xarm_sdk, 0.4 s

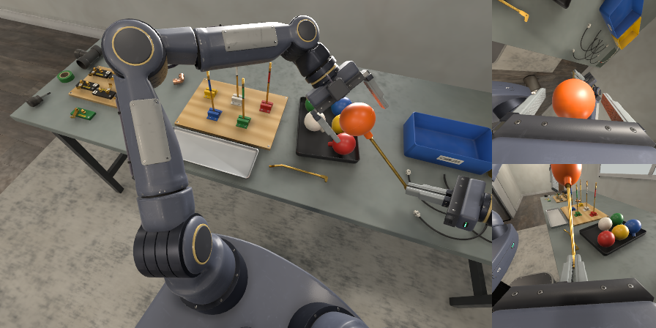R 457 -198 165, 11 90 -42, 99 -13 0, 3. L 480 -8 287, -10 -82 -57, 65 -48 59, 109. Camera 34 33 689, 47 26 -85, 49 -87 0
right.set_servo_cartesian([456.7, -197.8, 165.0, 179.9, -65.0, 82.8])
right.set_gripper_position(25)
left.set_servo_cartesian([480.2, -8.4, 287.2, 133.9, 35.1, 22.3])
left.set_gripper_position(845)

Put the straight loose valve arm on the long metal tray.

right.set_servo_cartesian([457.0, -196.5, 165.4, 179.8, -65.2, 82.9])
right.set_gripper_position(0)
left.set_servo_cartesian([484.1, 28.8, 312.7, 134.1, 34.8, 22.8])
left.set_gripper_position(848)
